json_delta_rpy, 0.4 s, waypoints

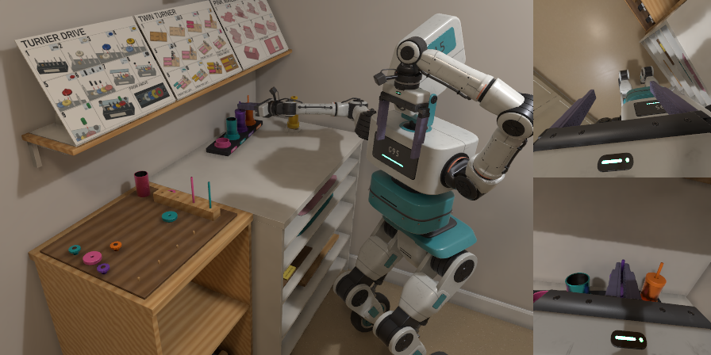R 286 -868 147, 50 -85 -14, -86 -51 0, 6. L 275 133 351, 0 0 -100, 0 -100 0, 128. Base. Camera 1142 981 876, -42 -77 -48, -88 47 0

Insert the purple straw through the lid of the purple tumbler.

{"right": {"position": {"x": 0.1, "y": 0.0, "z": 0.0}, "rotation": {"roll": 0.1, "pitch": 0.1, "yaw": 0.0}, "grip": 0.28}}
